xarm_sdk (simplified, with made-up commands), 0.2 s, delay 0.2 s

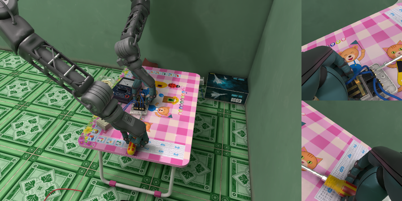R 517 -417 317, -4 5 -100, 95 30 -2, 21, tips 15 26 125, 24 62 126, 6 63 125, -10 43 56. L 423 -203 321, -9 -25 -96, -95 -28 16, 35, tips 14 -21 124, 21 -71 125, 4 -71 125, -13 -70 121. Base. Camera 812 -887 924, -36 71 -61, 88 47 3
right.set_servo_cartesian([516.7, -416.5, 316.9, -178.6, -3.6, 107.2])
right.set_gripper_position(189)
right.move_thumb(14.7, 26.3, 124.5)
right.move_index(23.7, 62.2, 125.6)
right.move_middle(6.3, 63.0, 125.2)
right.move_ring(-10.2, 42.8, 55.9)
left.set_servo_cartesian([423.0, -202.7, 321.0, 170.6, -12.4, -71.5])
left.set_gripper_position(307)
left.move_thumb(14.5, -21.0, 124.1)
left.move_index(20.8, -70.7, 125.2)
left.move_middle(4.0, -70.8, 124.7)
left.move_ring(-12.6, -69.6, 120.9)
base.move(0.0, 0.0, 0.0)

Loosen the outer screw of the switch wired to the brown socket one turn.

right.set_servo_cartesian([516.2, -416.6, 317.0, -178.6, -3.6, 107.2])
right.set_gripper_position(57)
right.move_thumb(15.5, 39.7, 121.5)
right.move_index(22.8, 54.7, 123.6)
right.move_middle(5.8, 56.7, 123.0)
right.move_ring(-10.1, 42.3, 56.2)
left.set_servo_cartesian([421.5, -201.6, 317.1, 170.2, -12.3, -71.4])
left.set_gripper_position(174)
left.move_thumb(16.4, -58.1, 110.2)
left.move_index(20.6, -49.9, 119.3)
left.move_middle(4.3, -62.7, 122.6)
left.move_ring(-12.1, -63.6, 119.3)
